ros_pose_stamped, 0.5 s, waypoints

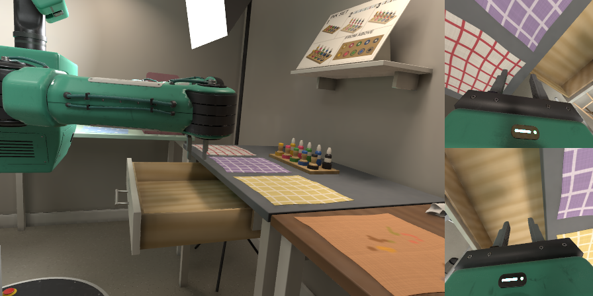R 528 -29 851, 1 1 -100, 100 -4 1, 40. L 653 241 890, -1 0 -100, -91 -41 1, 50. Base. Camera 281 -927 1040, 35 92 -17, 94 -34 8
right_pose: {position: {x: 0.5282, y: -0.0292, z: 0.8507}, orientation: {x: 0.722, y: 0.692, z: 0.007, w: 0.003}}
right_gripper: {position: 0.0404}
left_pose: {position: {x: 0.6527, y: 0.2406, z: 0.8896}, orientation: {x: 0.840, y: -0.543, z: -0.003, w: 0.001}}
left_gripper: {position: 0.0502}
base: {forward: 0.0000, left: 0.0000, turn_left: 0.000}

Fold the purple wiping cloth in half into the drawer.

right_pose: {position: {x: 0.6360, y: -0.0392, z: 0.8610}, orientation: {x: 0.726, y: 0.687, z: 0.003, w: -0.003}}
right_gripper: {position: 0.0434}
left_pose: {position: {x: 0.7022, y: 0.1981, z: 0.8752}, orientation: {x: 0.748, y: -0.663, z: 0.000, w: 0.002}}
left_gripper: {position: 0.0472}
base: {forward: 0.0000, left: 0.0001, turn_left: 0.000}
